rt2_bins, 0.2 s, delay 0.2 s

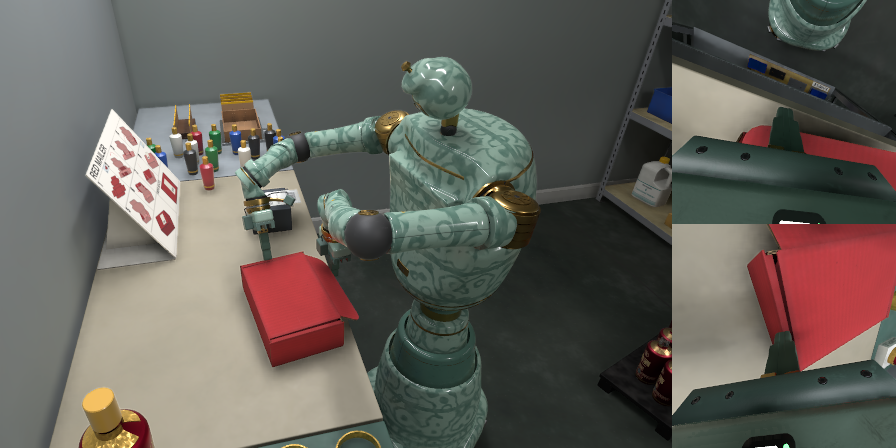R 487 -135 88, 2 48 -88, 1 88 48, 0. L 326 -64 36, 0 -4 -100, 2 100 -4, 0. Base. Camera 731 879 875, -33 -76 -56, -92 39 1

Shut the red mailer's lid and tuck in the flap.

0 128 128 128 128 128 128 255 134 129 140 128 128 128 255 128 128 128
